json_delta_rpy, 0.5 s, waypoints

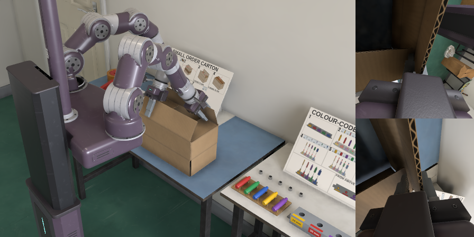R 569 -32 970, 57 -12 -81, 82 12 56, 31. L 385 137 960, -49 -6 -87, -86 -10 50, 7. Base. Camera -574 -1247 2014, 53 65 -54, 78 -63 0

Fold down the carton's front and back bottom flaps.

{"right": {"position": {"x": -46.9, "y": 35.3, "z": 35.4}, "rotation": {"roll": 2.3, "pitch": 11.2, "yaw": 2.1}, "grip": 0.32}, "left": {"position": {"x": 0.5, "y": 0.6, "z": -1.5}, "rotation": {"roll": 0.0, "pitch": 0.3, "yaw": 0.6}, "grip": 0.00}}
